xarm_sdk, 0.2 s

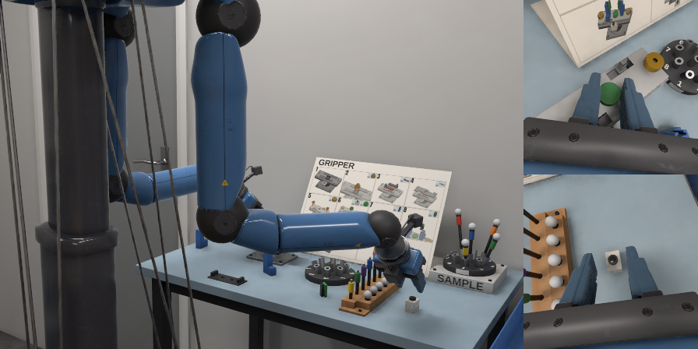R 501 -343 73, 70 14 -70, 19 -98 0, 38. L 526 139 104, 66 -38 -64, -50 -87 0, 26. Base. Camera -595 -1072 549, 65 74 -18, 75 -66 1
right.set_servo_cartesian([501.4, -343.3, 73.4, 180.0, -45.2, 11.1])
right.set_gripper_position(344)
left.set_servo_cartesian([526.0, 139.2, 104.4, -179.6, -49.9, -30.3])
left.set_gripper_position(240)
base.move(0.0, 0.0, 0.0)

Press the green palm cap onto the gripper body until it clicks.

right.set_servo_cartesian([500.2, -343.7, 73.9, 180.0, -45.3, 11.1])
left.set_servo_cartesian([526.5, 138.3, 109.2, -179.7, -50.2, -30.3])
left.set_gripper_position(146)
base.move(-0.3, 0.1, 0.0)
